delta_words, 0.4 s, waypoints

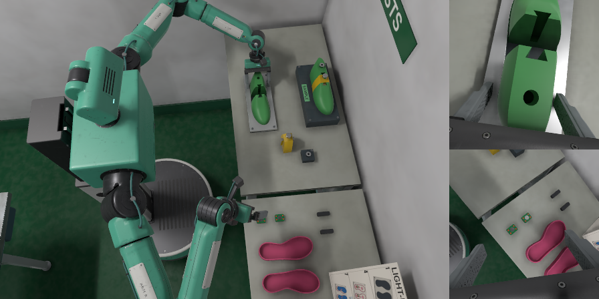R 21 1106 269, 46 85 25, 84 -34 -41, 110. L 87 1370 912, 4 86 -50, -100 0 -8, 86. Base. Camera 2203, -5 92 39, 100 5 0

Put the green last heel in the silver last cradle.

R right 0 tipaway 0 L up 11 tipaway 0 close 1 B500500500
